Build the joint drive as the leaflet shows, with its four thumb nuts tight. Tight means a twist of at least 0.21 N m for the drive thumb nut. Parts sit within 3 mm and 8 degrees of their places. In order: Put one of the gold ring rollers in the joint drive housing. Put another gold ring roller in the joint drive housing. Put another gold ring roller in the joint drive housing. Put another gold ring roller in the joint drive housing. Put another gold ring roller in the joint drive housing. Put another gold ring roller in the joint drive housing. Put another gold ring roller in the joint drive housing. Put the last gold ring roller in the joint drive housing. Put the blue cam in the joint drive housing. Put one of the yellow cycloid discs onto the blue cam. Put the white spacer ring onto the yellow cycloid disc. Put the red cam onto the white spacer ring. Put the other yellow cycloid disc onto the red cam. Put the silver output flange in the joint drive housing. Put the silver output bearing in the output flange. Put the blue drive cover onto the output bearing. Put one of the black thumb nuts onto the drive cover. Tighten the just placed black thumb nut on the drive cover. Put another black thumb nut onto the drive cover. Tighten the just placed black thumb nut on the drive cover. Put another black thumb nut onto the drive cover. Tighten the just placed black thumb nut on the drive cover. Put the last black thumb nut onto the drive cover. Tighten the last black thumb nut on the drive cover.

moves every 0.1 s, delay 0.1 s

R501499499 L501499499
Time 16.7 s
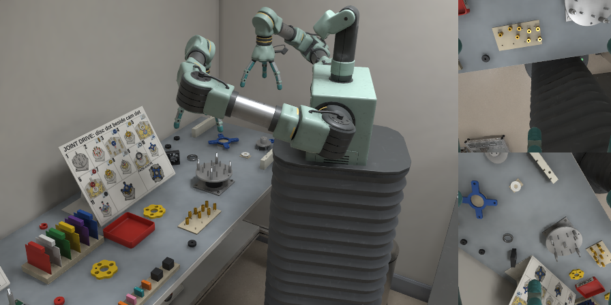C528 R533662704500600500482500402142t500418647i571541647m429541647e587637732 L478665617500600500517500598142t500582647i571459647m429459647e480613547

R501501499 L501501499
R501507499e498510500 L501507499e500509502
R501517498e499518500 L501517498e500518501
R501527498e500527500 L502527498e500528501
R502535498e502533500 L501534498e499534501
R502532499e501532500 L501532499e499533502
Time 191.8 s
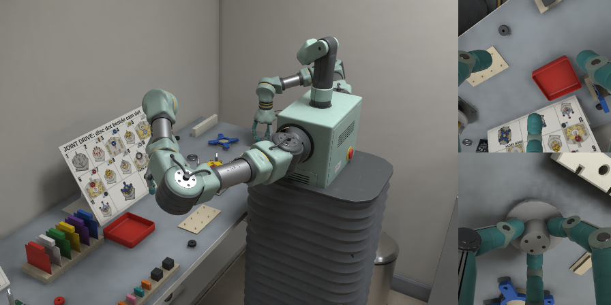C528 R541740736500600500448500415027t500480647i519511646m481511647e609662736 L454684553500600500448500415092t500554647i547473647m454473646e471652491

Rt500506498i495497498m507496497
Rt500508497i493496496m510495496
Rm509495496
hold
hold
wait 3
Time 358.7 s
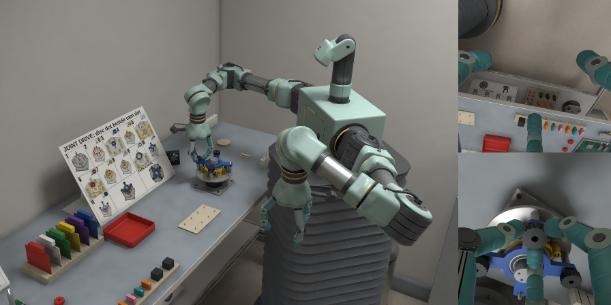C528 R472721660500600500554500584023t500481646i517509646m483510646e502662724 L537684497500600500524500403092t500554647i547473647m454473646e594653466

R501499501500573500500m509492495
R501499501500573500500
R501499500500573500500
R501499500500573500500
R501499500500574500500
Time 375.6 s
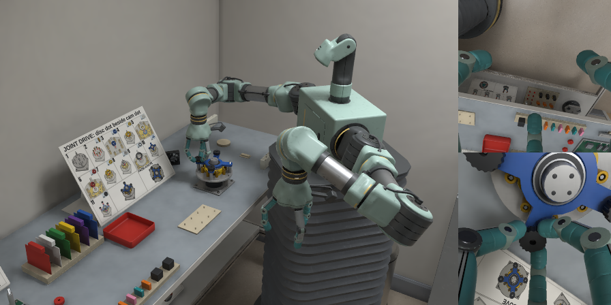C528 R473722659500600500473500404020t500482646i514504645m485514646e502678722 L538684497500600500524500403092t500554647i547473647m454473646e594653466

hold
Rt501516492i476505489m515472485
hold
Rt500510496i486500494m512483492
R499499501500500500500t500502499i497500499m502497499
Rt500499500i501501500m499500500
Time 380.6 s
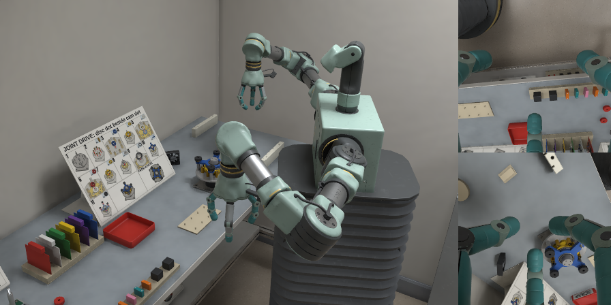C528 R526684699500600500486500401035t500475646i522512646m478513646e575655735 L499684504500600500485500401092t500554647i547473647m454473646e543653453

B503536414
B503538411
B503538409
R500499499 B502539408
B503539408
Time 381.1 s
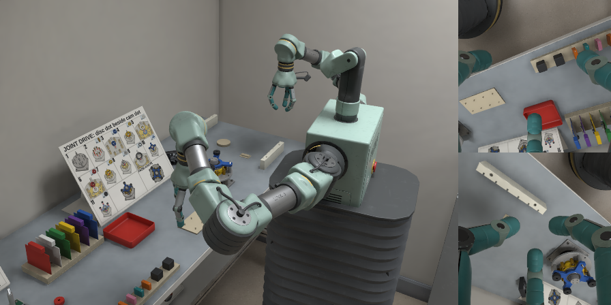C528 R557684696500600500457500410035t500475646i522512646m478513646e615655717 L473684518500600500456500410092t500554647i547473647m454473646e500653457

B503539408
B503538408
B502538409
B502538411
B503537414
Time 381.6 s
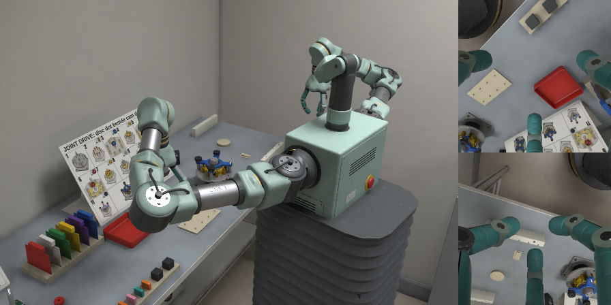C528 R587684684500600500431500428035t500475646i522512646m478513646e648655685 L451684542500600500430500428092t500554647i547473647m454473646e458653475

B503535417
B502533420
B501532424
B501530429
B502528435
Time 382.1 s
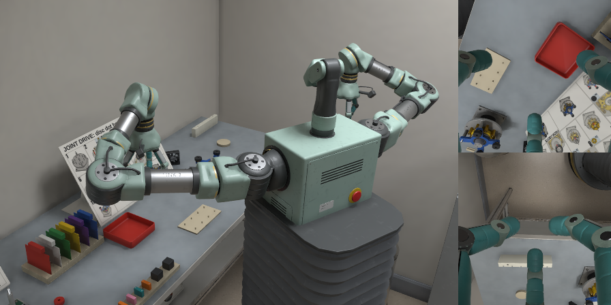C528 R609684666500600500414500450035t500475646i522512646m478513646e669655649 L439684567500600500413500450092t500554647i547473647m454473646e427653501

B502525440
B501523446
B500520452
B500517459
B501514465
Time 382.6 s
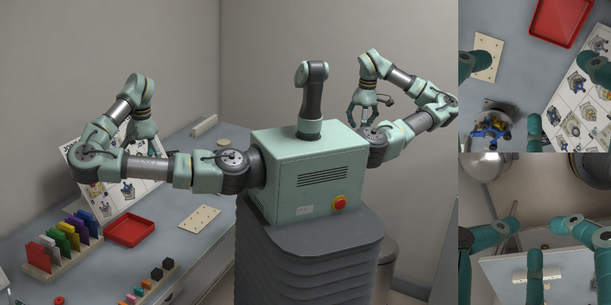C528 R621684650500600500406500467035t500475646i522512646m478513646e676655621 L435684585500600500405500468092t500554647i547473647m454473646e410653525

B500512473
B500509480
B500505488
hold
hold
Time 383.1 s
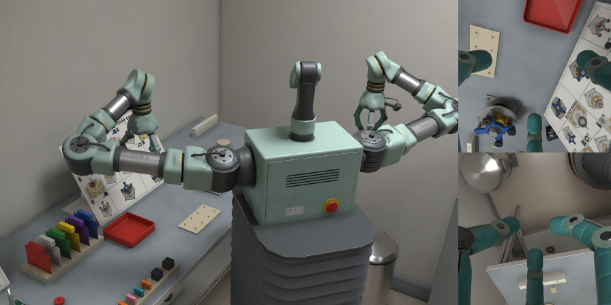C528 R625684643500600500403500474035t500475646i522512646m478513646e678655608 L434684593500600500403500475092t500554647i547473647m454473646e404653536

hold
hold
hold
L499499499
L494499498500502500500t500498500i497502500m504502500
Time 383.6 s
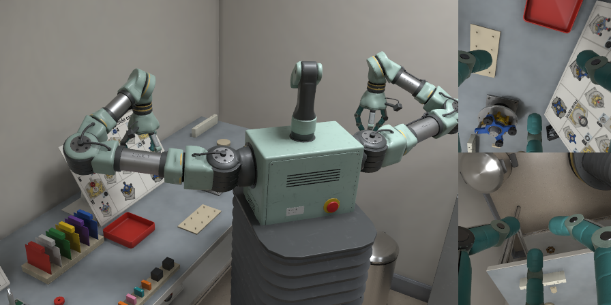C528 R625684643500600500403500474035t500475646i522512646m478513646e678655608 L435684593500600500403500475092t500554647i547473647m454473646e404653536

L487499497500504500500t500494500i492505500m509505500
L473499495500508500500t500500499i499501500m502501500
L459499493500512500500t500495499i494503499m506504499
L446499491500516500500t500497500i499501500m501500500
L437499490500519500500t500497500i496502500m504502500
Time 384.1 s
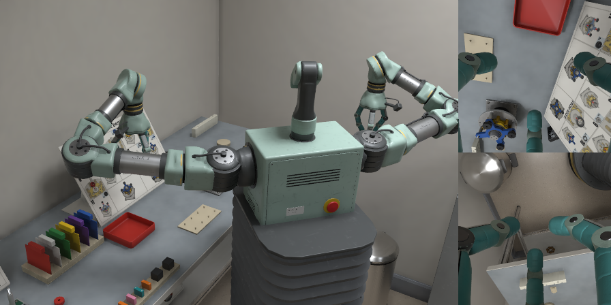C528 R625684643500600500403500474035t500475646i522512646m478513646e678655608 L424684592500600500401500487078t500548646i541476646m460477646e404654530

L433499490500520501500t500493499i491505499m509505499
L431499490500521501500t500495500i496502500m504503500
L432499490500521501500t500495500i496502500m503502500
L432499489500521501500t500496501i496502501m502502501
L431499489500521501500t500496500e501494502
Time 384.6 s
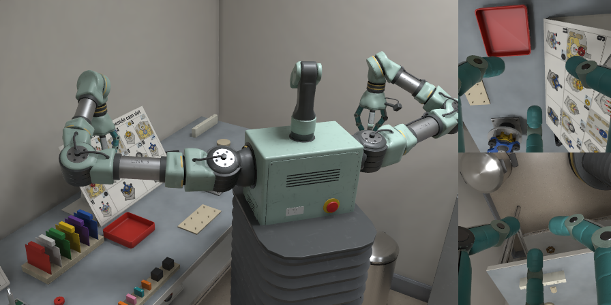C528 R625684643500600500403500474035t500475646i522512646m478513646e678655608 L399684589501600500401501512066t500542646i535479646m465480646e404655526

L431499489500522501500t500495500i496503500m504502500e501489506
L434504490500523501500t500495500i495503500m504502500e501487508
L438512491500524501500t500495500i495503500m504502500e500491513
L448527492500521501500t500495500m504502500e499501511
L459543494500517502500t500495500i496502500m504502500e499509506
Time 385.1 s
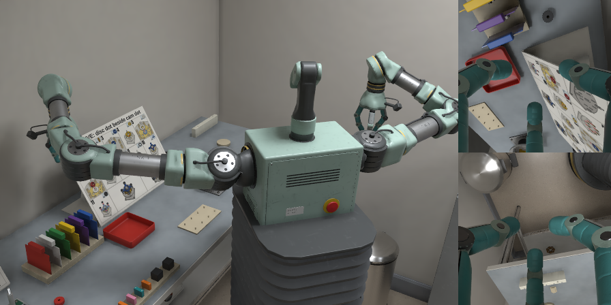C528 R625684643500600500403500474035t500475646i522512646m478513646e678655608 L373686585501600500409501541052t500535647i528483647m470483646e404652527

L472556495501512501500t500498500i499501500m501500500
L482563497501508501500t500497499i494504498m505503499
L490566498501506501500t500497500i498501500m502501500
L496567499501506501500t500497499i496502499m504502499
L499564500501506501500t500498501i500500501m501501501
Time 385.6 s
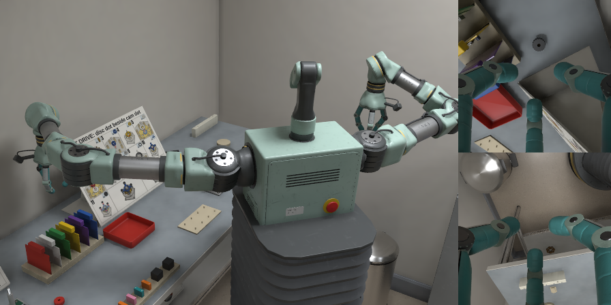C528 R625684643500600500403500474035t500475646i522512646m478513646e678655608 L362710584501600499416501555041t500530646i524486646m475485646e404657528

L501558499501505501500t500498500i497502499m503502499
L501545499t500494498i492505497m508505497
L502531499501502500500t500499500i501499500m499500500
L501516499t500501501m498499501
hold
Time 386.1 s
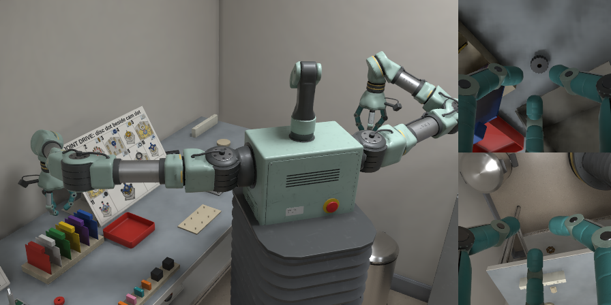C528 R625684643500600500403500474035t500475646i522512646m478513646e678655608 L362730584500600500419500559032t500526646i520488645m479488645e404662528

hold
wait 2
L502502500500502500500
L503507502501505500500
L506517505501509500500
L507525507502513499500
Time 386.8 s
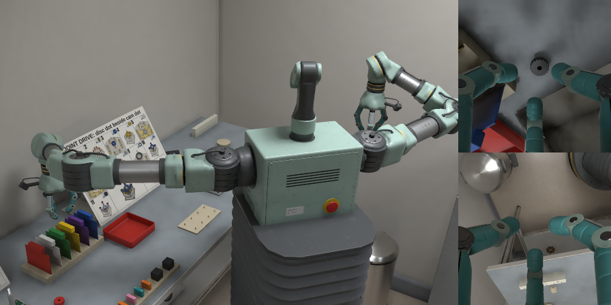C528 R625684643500600500403500474035t500475646i522512646m478513646e678655608 L362732584500600500421500561039t500528647i524486646m477487646e404662528

L507532507502512499500
L505534505502509499500
L504529503502505500500
L502521501
hold
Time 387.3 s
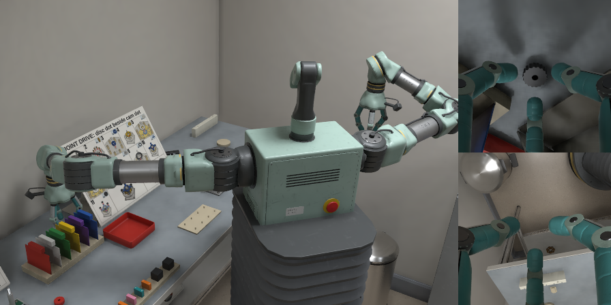C528 R625684643500600500403500474035t500475646i522512646m478513646e678655608 L364744587502600502430500571039t500528647i524486646m477487646e403665531

L501504499
hold
hold
hold
L501498499t500495500i497502501m503501501
Lt500494500m504502501
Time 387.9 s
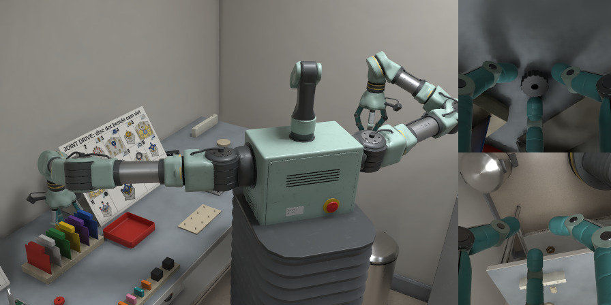C528 R625684643500600500403500474035t500475646i522512646m478513646e678655608 L364747587501600503430499572039t500528647i524486646m477487646e404666531

Lt500494500i496502500m504502500
Lt500494500i495503500m505503500
Lt500494500i495503500m505503500
Lt500494500i495503500m505503500
Lt500498499i498501499m502501499
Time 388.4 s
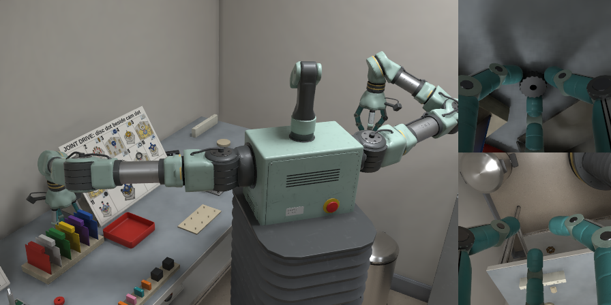C528 R625684643500600500403500474035t500475646i522512646m478513646e678655608 L364747587501600503430499572026t500519647i519489647m482489647e403666531

Lt500496498i494504497m506503497
Lt500494497i492505496m508505496
Lt500494497
hold
hold
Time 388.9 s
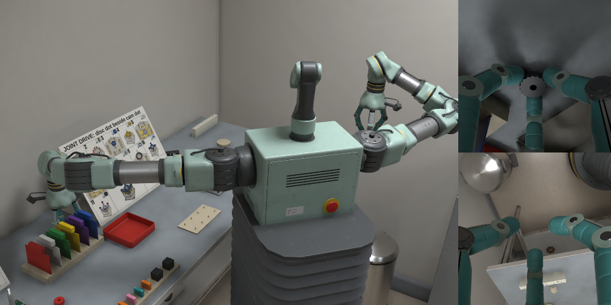C528 R625684643500600500403500474035t500475646i522512646m478513646e678655608 L364747587501600503430499572023t500518647i518490647m483490647e404666531

L501494499
L500488499
L500478498
L499470497499499500500
L497465494498499501500
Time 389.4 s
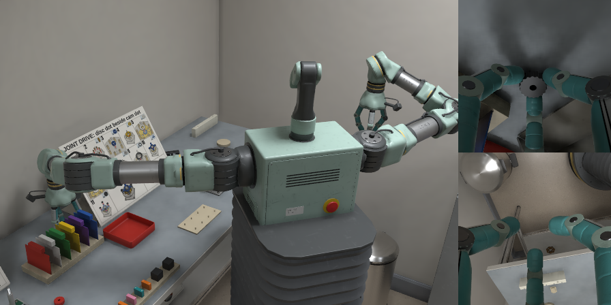C528 R625684643500600500403500474035t500475646i522512646m478513646e678655608 L364745587501600503430499572023t500518646i518490647m483490647e404665530

L495464492
L495470492497500501500
L496477494
L498486496
hold
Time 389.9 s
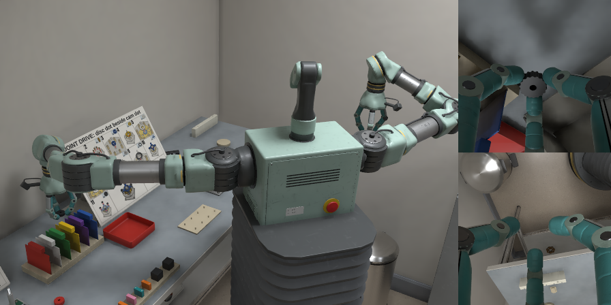C528 R625684643500600500403500474035t500475646i522512646m478513646e678655608 L362733585500600501430500571023t500518646i518490647m483490647e404663528

hold
hold
hold
L501492499500500501500
L501484499
L501468500
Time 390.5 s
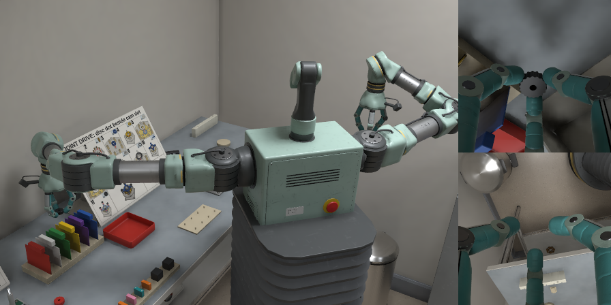C528 R625684643500600500403500474035t500475646i522512646m478513646e678655608 L362730584500600500430500571023t500518646i518490647m483490647e404662528

L502454500
L506441501
L512435501t500495498i492503496
L523436504500498500500
L535443506500495500500
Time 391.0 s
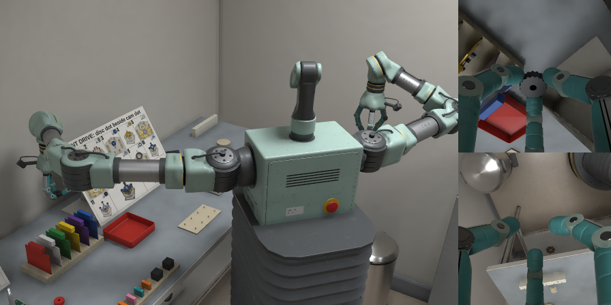C528 R625684643500600500403500474035t500475646i522512646m478513646e678655608 L364711585499600500430499571023t500518646i518490646m483490647e404660526

L549459509500491500500
L560475510499488500500
L567489511499486500500
L570496512499486499500
L571499512500486499500
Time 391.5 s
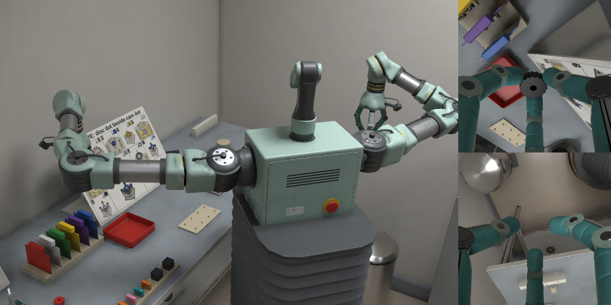C528 R625684643500600500403500474035t500475646i522512646m478513646e678655608 L384698588498600500421499561023t500518646i517489646m483490647e404658523

L571499513500487499500e500495505
L572500513500487499500e500492510
L572499513500487499500e499489516
L572500514500487499500i494504497m507505496
L571500515501486499500
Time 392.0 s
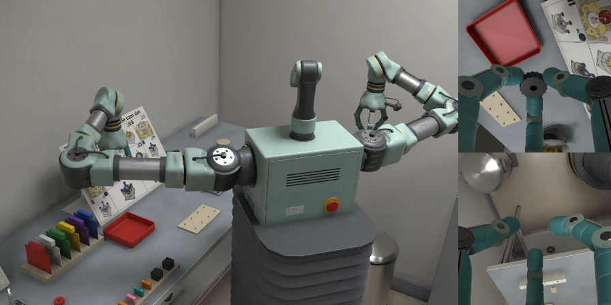C528 R625684643500600500403500474035t500475646i522512646m478513646e678654608 L412698593499600500411499546023t500518646i517489646m483490647e404657525

L571500517501486499500
L570500519501486499500
L569499521500485499500
L568499524500485499500e507484560
L567500527500484499500e511485566
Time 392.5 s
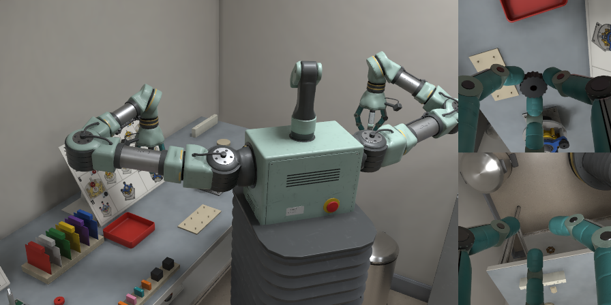C528 R625684643500600500403500474035t500475646i522512646m478513646e678655608 L443698601498600500403498525023t500518647i518490646m483490646e405651544

L566500530501483499500e515486568
L564500533501481499500
L562499536501479499500
L559499540500478499500
L556499544500477499500
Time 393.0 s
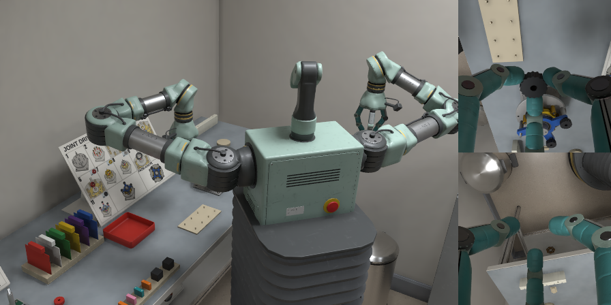C528 R625684643500600500403500474035t500475646i522512646m478513646e678655608 L466698613498600500400498503023t500518647i518490646m483490646e411647566

L551500548501477499500
L548500551501476499500
L545499553501476499500
L543499555501476499500
L542500555501476500500
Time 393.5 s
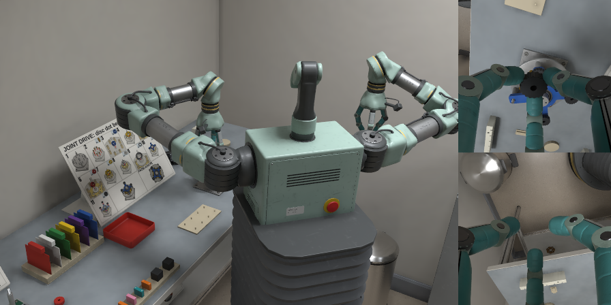C528 R625684643500600500403500474035t500475646i522512646m478513646e678655608 L486699633499600499404499471023t500518647i518490646m483490646e426647593

L540503553501476500500
L534514546501479500500
L527526537501483500500
L518541525501489500500
L511548515
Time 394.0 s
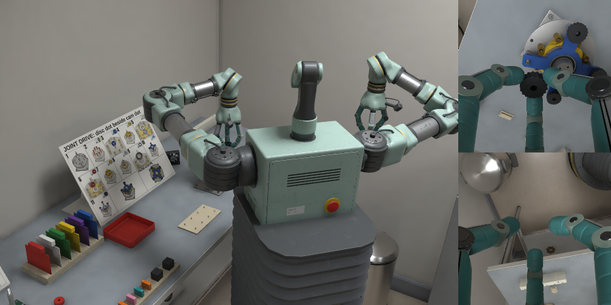C528 R625684643500600500403500474035t500475646i522512646m478513646e678655608 L501704652499600499417499444023t500518647i518490646m483490646e444649609

L505543507
L502532502
L500517500
hold
hold
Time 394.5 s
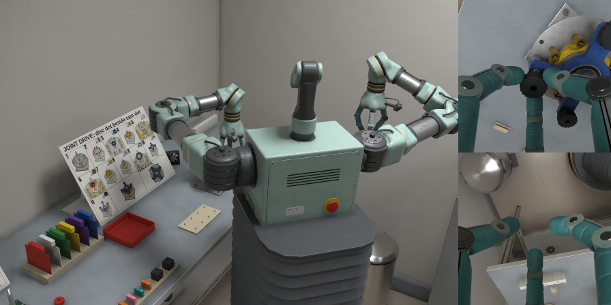C528 R625684643500600500403500474035t500475646i522512646m478513646e678655608 L503718655499600499419499441023t500518647i518490646m483490646e448660613

hold
L499499498
hold
L498499498
L497500498
L496501497
L497503498
L498504498i494503499
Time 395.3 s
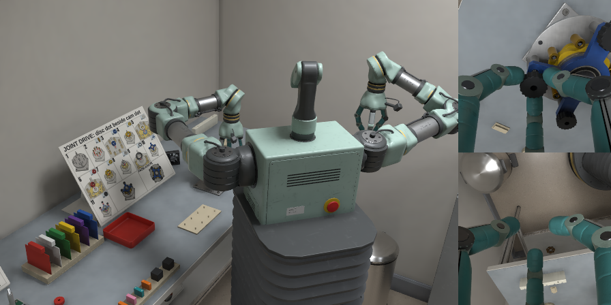C528 R625684643500600500403500474035t500475646i522512646m478513646e678655608 L503719655499600499419499441023t500518647i518490646m483490646e447661612

L499505498
L499505498
L499505498
L499504499
hold
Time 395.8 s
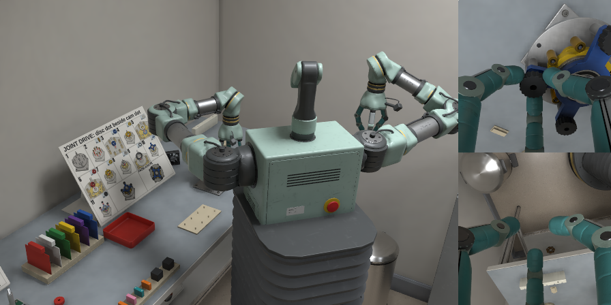C528 R625684643500600500403500474035t500475646i522512646m478513646e678655608 L502721655499600499419499442023t500518647i518490647m483490646e447662612

Lt500494498i493503497m506505497
L499499499
hold
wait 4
L499499499500522500500t500494497i492504496m507506497
L499499499500544500500t500493497
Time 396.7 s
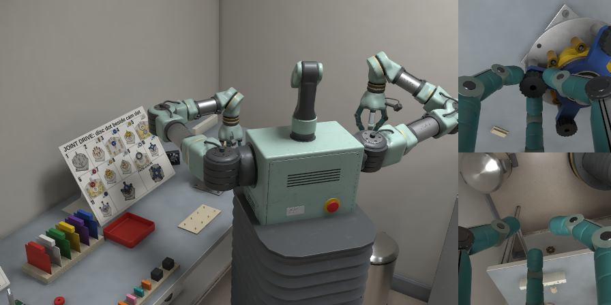C528 R625684643500600500403500474035t500475646i522512646m478513646e678655608 L502721655499600499419499442023t500518647i518490647m483490646e447662612

L499499499500564499500i492505496
L499499499500570499500m508505496
L500499499500572499500
L500499499500572500500
L500499499500573500500
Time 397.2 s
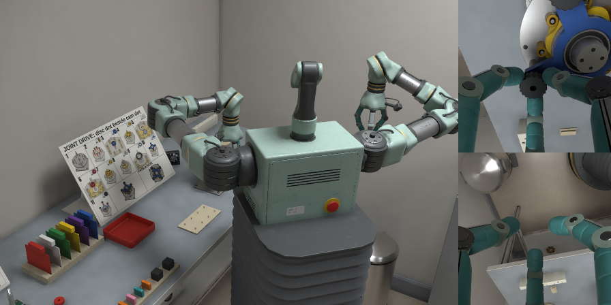C528 R625684643500600500403500474035t500475646i522512646m478513646e678655608 L502721655500600500402500522023t500518646i517489647m482491646e447658612

L500499498500573500500
L500499498500573500500
L500499498499572500500
L500499498499572500500
L499499498499573500500i494506497m509504497
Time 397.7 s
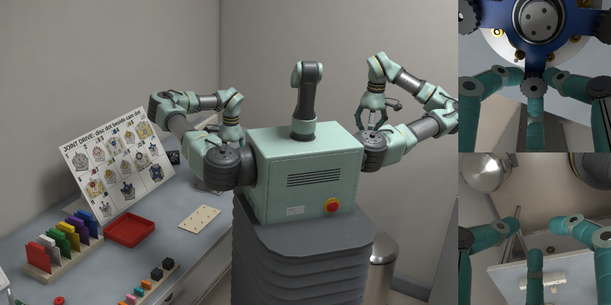C528 R625684643500600500403500474035t500475646i522512646m478513646e678655608 L502721655499600500466500594023t500518647i517489646m482491646e448652612

L499499498500573500500
L499499498500573500500
L499499498500572500500
L499499498500572500500
L499499498499573500500
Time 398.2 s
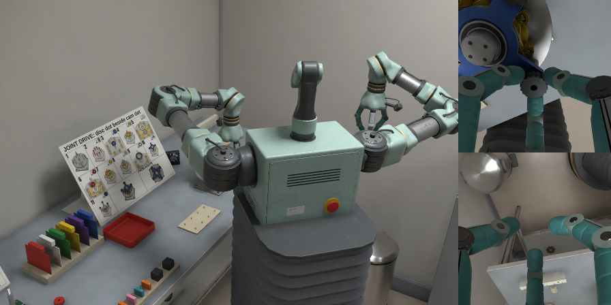C528 R625684643500600500403500474035t500475646i522512646m478513646e678655608 L503721655499600500568500573023t500518647i517490647m483491647e449646612

L499499499499573500500
L499499499499573500500
L499499499500572500500
L499499499500573500500
L499499499500573500500
